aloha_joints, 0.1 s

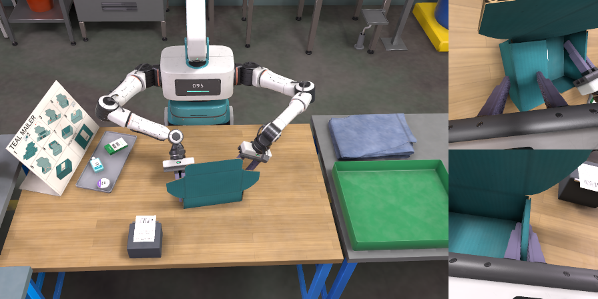R joints 102 28 -113 110 -140 64 -86, 598 -73 23, 76 10 -64, 12 -99 0, 9. L joints 107 47 -102 88 -58 71 -136, 525 153 87, 6 -48 -87, 12 -87 49, 59. Torso joints 212. Base. Camera 1663 7 1491, -67 5 -74, 5 100 2
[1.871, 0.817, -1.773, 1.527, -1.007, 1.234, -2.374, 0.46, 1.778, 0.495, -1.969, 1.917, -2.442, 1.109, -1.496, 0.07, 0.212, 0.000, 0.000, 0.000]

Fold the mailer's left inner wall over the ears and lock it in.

[1.869, 0.811, -1.774, 1.519, -1.007, 1.239, -2.377, 0.39, 1.745, 0.496, -1.990, 1.932, -2.551, 1.119, -1.439, 0.05, 0.212, 0.000, 0.000, 0.000]
